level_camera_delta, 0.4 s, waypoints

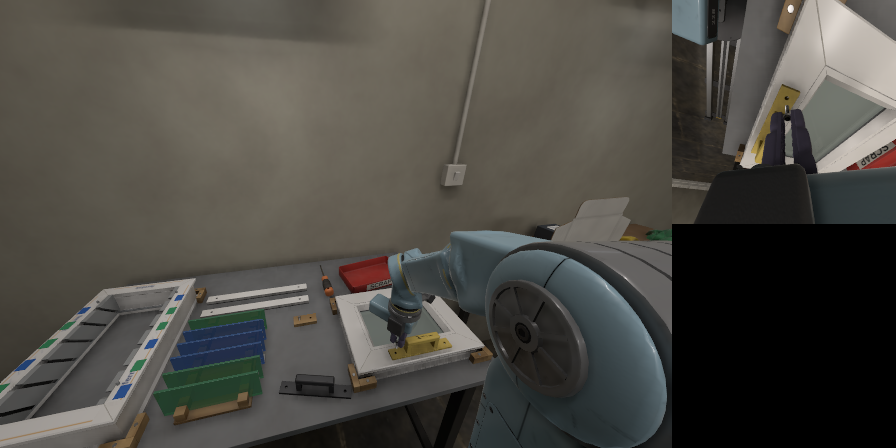R 149 460 376, 0 100 1, -75 -1 66, 7. Camera 557, 0 40 92, 100 0 0

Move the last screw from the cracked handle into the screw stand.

R460464524500539500493
